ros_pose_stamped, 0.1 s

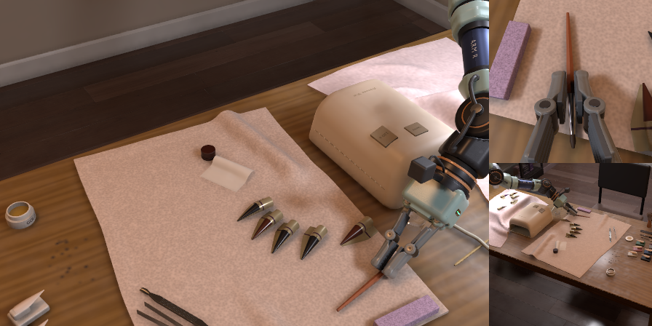R 431 355 26, 77 13 -62, 16 -99 0, 7. Base. Camera 880 713 650, -40 -66 -64, -85 52 0
pose: {position: {x: 0.4315, y: 0.3548, z: 0.0257}, orientation: {x: -0.898, y: -0.074, z: -0.432, w: 0.034}}
gripper: {position: 0.0072}
base: {forward: 0.0000, left: 0.0000, turn_left: 0.000}

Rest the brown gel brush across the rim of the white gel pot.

pose: {position: {x: 0.4323, y: 0.3543, z: 0.0418}, orientation: {x: -0.898, y: -0.075, z: -0.432, w: 0.034}}
gripper: {position: 0.0060}
